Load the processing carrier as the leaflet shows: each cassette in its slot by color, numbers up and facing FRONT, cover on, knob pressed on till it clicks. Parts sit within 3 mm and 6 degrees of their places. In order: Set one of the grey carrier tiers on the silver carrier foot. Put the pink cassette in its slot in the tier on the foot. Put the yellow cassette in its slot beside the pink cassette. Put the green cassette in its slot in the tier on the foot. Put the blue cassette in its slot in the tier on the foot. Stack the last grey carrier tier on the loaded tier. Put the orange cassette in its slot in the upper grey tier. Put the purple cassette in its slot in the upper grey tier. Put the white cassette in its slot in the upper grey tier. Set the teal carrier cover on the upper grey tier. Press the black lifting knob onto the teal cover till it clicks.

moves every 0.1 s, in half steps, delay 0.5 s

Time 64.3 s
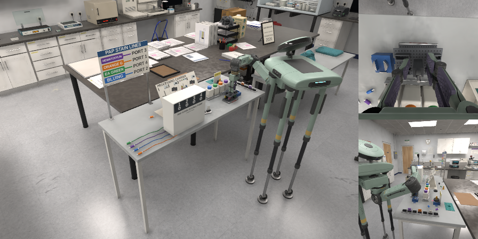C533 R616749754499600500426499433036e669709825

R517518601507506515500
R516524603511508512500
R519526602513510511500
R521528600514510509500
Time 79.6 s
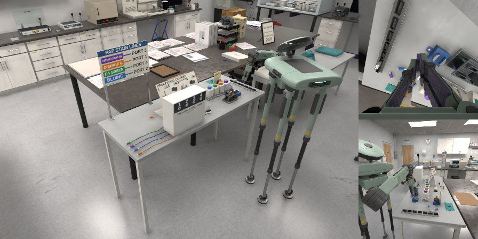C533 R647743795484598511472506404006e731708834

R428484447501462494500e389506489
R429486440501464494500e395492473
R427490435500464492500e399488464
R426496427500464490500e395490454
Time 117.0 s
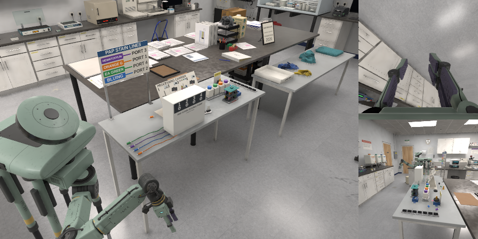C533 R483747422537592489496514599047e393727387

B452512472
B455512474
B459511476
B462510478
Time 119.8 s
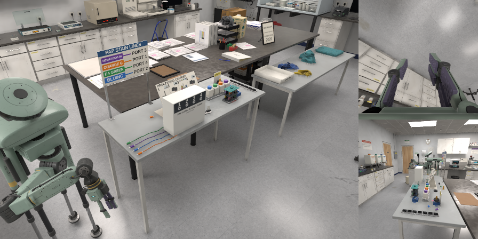C533 R415747444534592481516514598047e313727429

B488538575
B487539577
B486540579
B486541581
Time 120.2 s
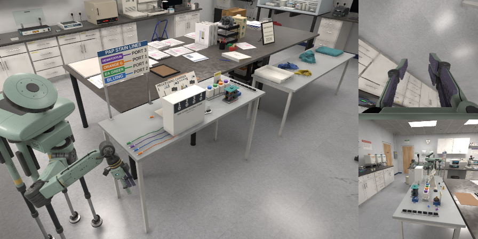C533 R434747481536592487500514599047e335727448

B486541581
B486542581
B487540578
B488539576
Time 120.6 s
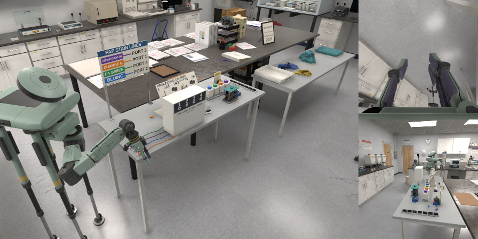C533 R451747543538592496475514596047e365727490

B488536573
B489535569
B489533565
B491531560
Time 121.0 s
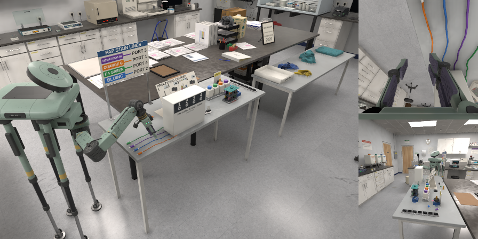C533 R452747597538592504456514589047e378727522

B492526552
B493523544
B494519538
B496515529
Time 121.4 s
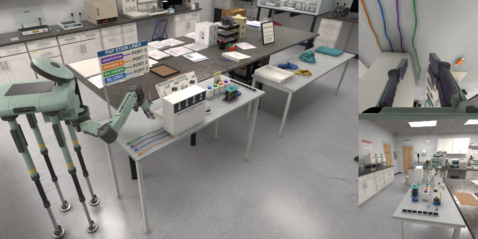C533 R442747650536592512438514577047e386726562

B497511521
B499506512
hold
hold
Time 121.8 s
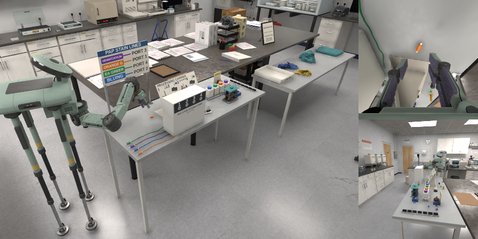C533 R429747686534592518427514567047e386726592

hold
hold
hold
hold
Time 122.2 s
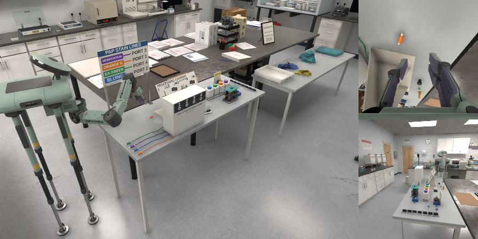C533 R422747698533592520423514563047e385727605

R514492525503504503500
R531480554506506509500
R544468574509506510500
R549460579510508508500e529474580
R549452581512508507500e523470583
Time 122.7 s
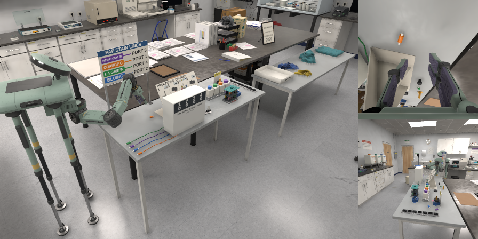C533 R423747698533592520423514563047e385727605

R554450582514508507500e520474586
R558454581514508507500e516480587
R564460580513508505500e512482589
R569472578513508503500e509486592
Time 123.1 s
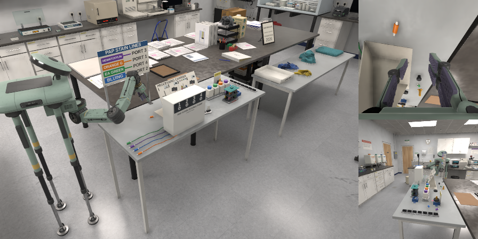C533 R428743707529593522425507566047e390725615

R573490576511508502500e506494595
R574516571506508501500e501502594
R573540565501506498500e500510590
R566560555497504495500e497520575
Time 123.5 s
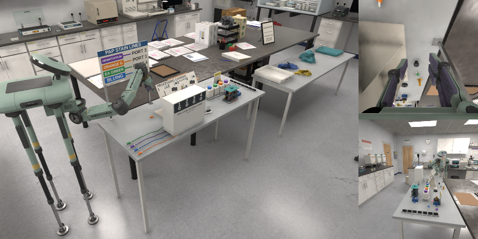C533 R440734725524593529429497570047e394719633

R557576544494504493500
R546590532492502494500
R534594525490500492500
R522580515492500494500
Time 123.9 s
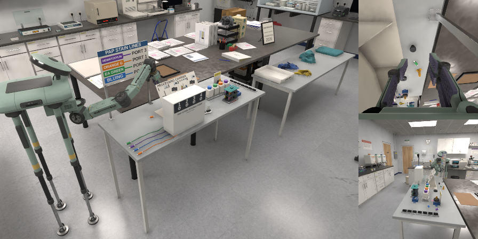C533 R455731741522592533433489574047e395717655

R512558507495500495500
R504532501
R502516500498502499500
R500506500
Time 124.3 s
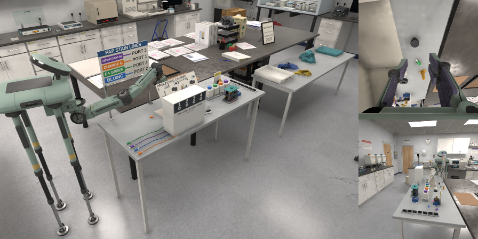C533 R466747751525592529435494575047e395723670

hold
hold
hold
hold
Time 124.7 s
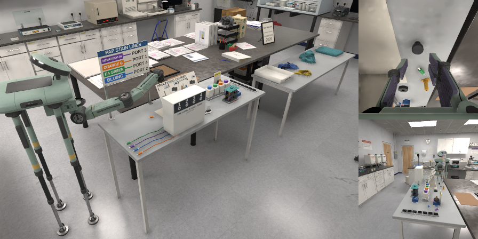C533 R470760753528593525434499575047e396729672

hold
R502500500
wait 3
R495524497e506508480
R492548494500498498500e513520466
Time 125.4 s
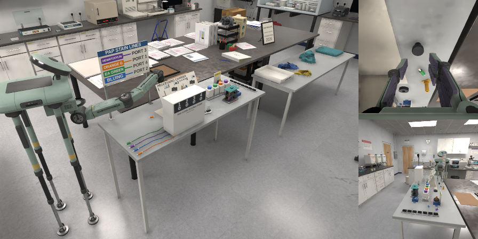C533 R470761753528593524435500576047e396729672

R496558493
R500548498
R500526500
R498508500
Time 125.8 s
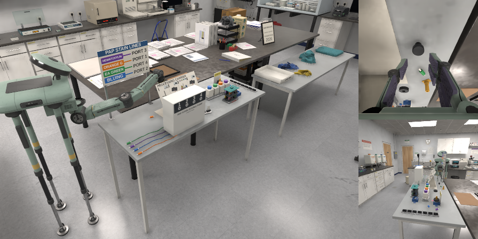C533 R470761753528593524435500576047e396729672

hold
hold
R502500500500500500460
R502500500500500500460
